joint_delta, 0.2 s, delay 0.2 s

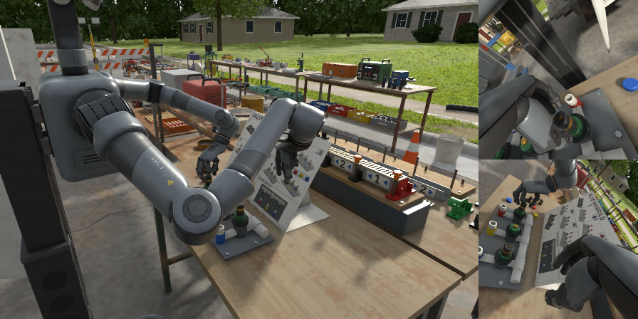R joints 17 55 1 111 87 -88 -35, 524 -299 276, -1 0 -100, 42 91 0, 37, tips 16 20 123, 26 74 124, 6 74 125, -13 40 66. L joints 70 43 -78 93 114 -89 -108, 456 79 142, 1 0 -100, 98 20 1, 41, tips 17 -18 123, 26 -75 124, 6 -76 125, -13 -40 66. Torso joints 768. Base. Camera -14 -903 665, 49 78 -39, 85 -53 0

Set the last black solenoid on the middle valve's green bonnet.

R500500500500500500500501t499500500i500500501m500500500r500500500 L475613535593534646716499t500500500i500499500m500501500r500500500 B500500500
